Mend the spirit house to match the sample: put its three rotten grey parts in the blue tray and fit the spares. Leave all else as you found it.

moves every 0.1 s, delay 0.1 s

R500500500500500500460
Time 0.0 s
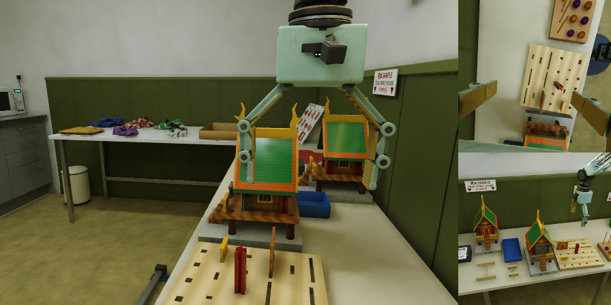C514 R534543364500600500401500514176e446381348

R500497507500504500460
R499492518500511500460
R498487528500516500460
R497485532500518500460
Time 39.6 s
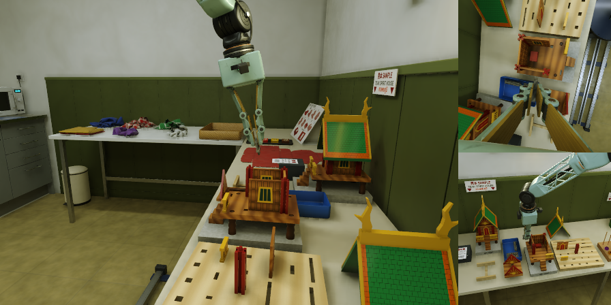C514 R525546469524597495404525514008e437395406

R542537519500500488500
R542538519500500488500
R543539520499499488500
R542539520499499488500
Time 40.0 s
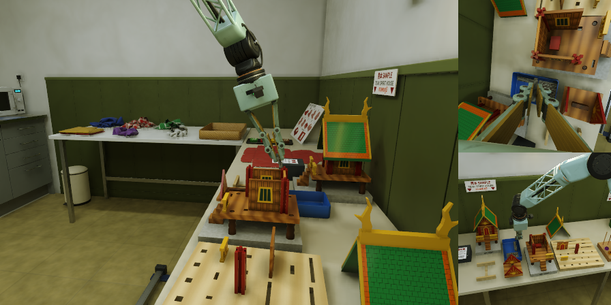C514 R543561477537593493408538514008e447409417

R542539520499499488500
R542538519500499488500
R540536519500499488500
R537534517500499489500
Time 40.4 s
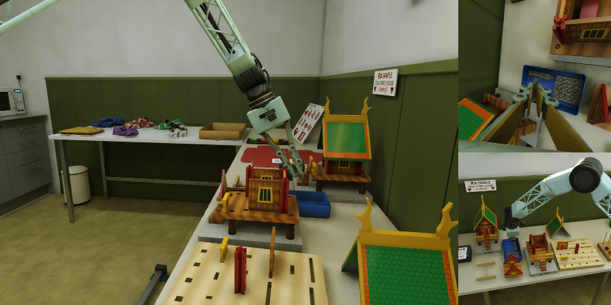C514 R558574485547588491413548513008e453422425

R528525513500499491500
R519517509500499493500
R509509504
R503505501
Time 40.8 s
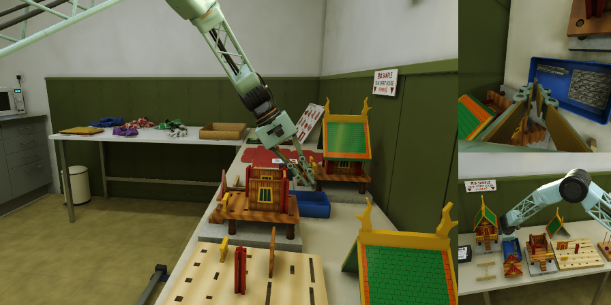C514 R568583490556582491419557512008e459436433

R500502500500500499500
hold
R500501500
hold
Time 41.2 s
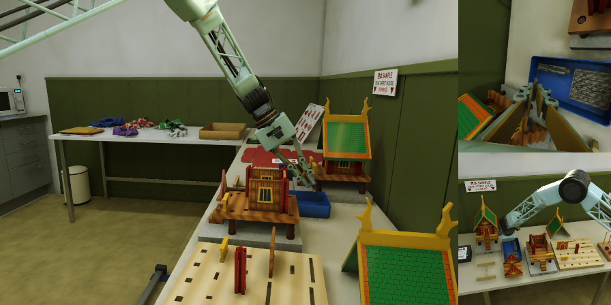C514 R568584490557582491419558512008e459436433

hold
R500510500
R500519500500501500500
R501526500
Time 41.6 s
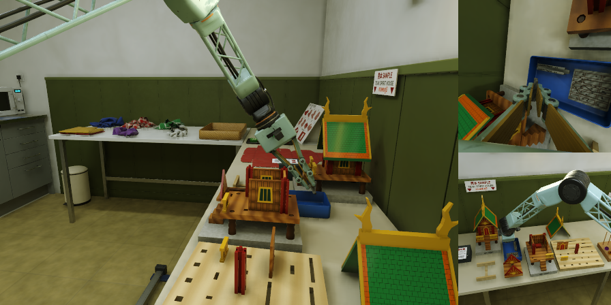C514 R568586490556582491419557512008e459437434

R500523500
R500518500
R500512500501500500529
R499505500
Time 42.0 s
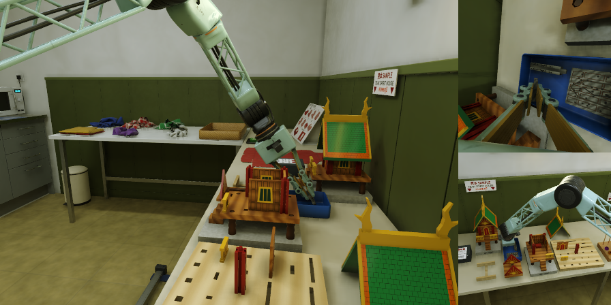C514 R568595490557582490419558513008e462443436

hold
R500501500
hold
hold
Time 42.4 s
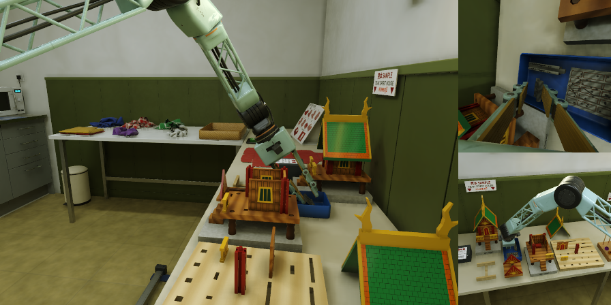C514 R568596490557582491419557513037e462444436

hold
hold
hold
R493489501
R487477502
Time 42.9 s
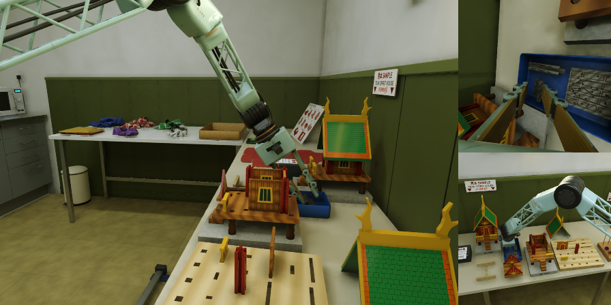C514 R568596490557582491419557513037e462444436

R486463503501504501500
R491457502502508503503
R496450500504512504500
R498443498505515504500
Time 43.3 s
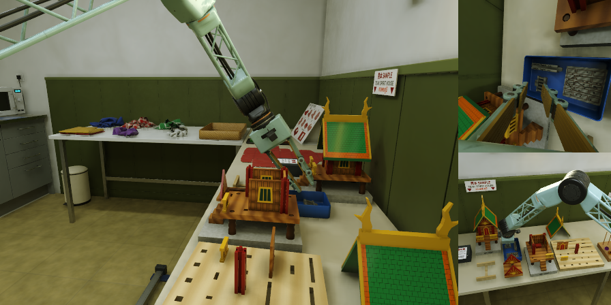C514 R564583491556583490419556518037e457435434

R498442495505516505500
R494444490505516505500
R490448479505516505500
R485454470505516504500
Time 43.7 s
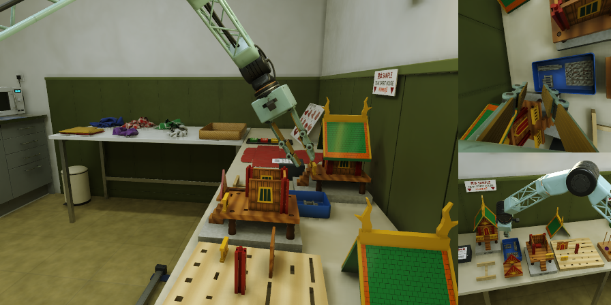C514 R561557487547587485423549542040e452420425

R481466460505516504500
R477477453505516505500
R475490448505517505500
R475499447505517506500
